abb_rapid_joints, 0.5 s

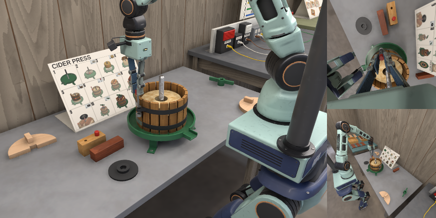R joints -44 25 -24 104 12 54 -76, 458 199 243, 0 0 -100, 100 1 0, 16. Torso joints 355. Base. Camera -253 772 671, 62 -61 -49, -70 -71 1
MoveAbsJ [-44.4,24.9,-24.3,104.1,12.4,53.6,-75.7], vmax, fine, tool0;
g_MoveTo 16.1;
Set_torso [355.1];
Set_base [0.0,0.0,0.0];

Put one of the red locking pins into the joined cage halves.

MoveAbsJ [-43.5,25.7,-23.6,104.7,13.2,52.5,-77.1], vmax, fine, tool0;
g_MoveTo 0.0;
Set_base [-0.1,-0.2,0.0];
